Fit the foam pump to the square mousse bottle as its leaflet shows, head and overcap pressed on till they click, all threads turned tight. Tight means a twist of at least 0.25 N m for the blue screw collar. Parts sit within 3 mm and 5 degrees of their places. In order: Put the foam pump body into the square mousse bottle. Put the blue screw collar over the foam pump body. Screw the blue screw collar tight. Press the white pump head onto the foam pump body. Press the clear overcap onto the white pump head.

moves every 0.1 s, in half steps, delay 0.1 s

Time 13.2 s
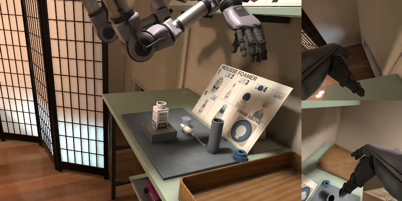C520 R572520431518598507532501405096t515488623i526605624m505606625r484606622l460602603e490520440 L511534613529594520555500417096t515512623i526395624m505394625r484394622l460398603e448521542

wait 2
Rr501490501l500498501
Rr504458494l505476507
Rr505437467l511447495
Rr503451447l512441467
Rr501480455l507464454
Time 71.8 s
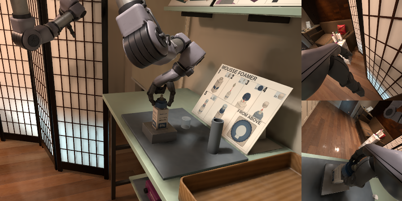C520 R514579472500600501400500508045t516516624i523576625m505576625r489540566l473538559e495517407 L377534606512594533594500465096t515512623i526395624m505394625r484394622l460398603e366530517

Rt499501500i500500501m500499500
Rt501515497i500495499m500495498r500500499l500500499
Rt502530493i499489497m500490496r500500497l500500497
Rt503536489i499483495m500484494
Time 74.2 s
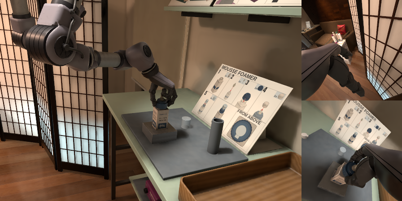C520 R514580472499600501599500514040t513519624i523573625m505574625r488543556l472540550e435521410 L377534606512594533594500465096t515512623i526395624m505394625r484394622l460398603e366530517

R501500498498532499500
Rt511536489i499484496m500481494
hold
Rt513536489
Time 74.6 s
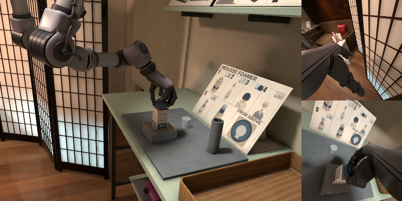C520 R514580472500600501600500494040t510519624i523572625m505574625r488543556l472540550e434522414 L377534606512594533594500465096t515512623i526395624m505394625r484394622l460398603e366530517

R499500497500510500500
R499500497500520500500t514536489
R499500497499524502500
hold
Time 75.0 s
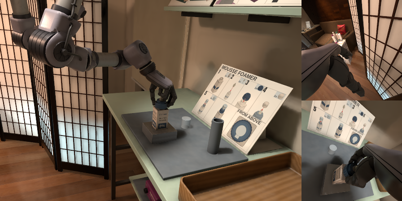C520 R514580472500600501599500487039t513519624i523571625m505575625r488543556l472540550e433523416 L377534606512594533594500465096t515512623i526395624m505394625r484394622l460398603e366530517

R500500496498508499500
hold
hold
R500500496499516502500
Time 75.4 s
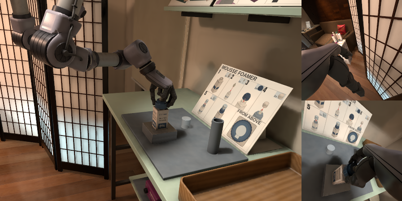C520 R514580472500600500599500484039t513519624i523571625m505575625r488543556l472540550e433523417 L377534606512594533594500465096t515512623i526395624m505394625r484394622l460398603e366530517

R500500496499526502500
R500500496500522500500t513536488
hold
R497502497t506534488m500480493
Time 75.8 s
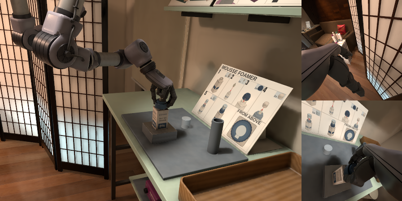C520 R514579472500600501596500473034t521523624i522568625m505574625r488543556l472540550e434524419 L377534606512594533594500465096t515512623i526395624m505394625r484394622l460398603e366530517

Rt498531489i499485496m500477492
Rt499524493i499489497m500482495
Rt500508498i500497499m500494499
Rt501500500i500501500m500501500
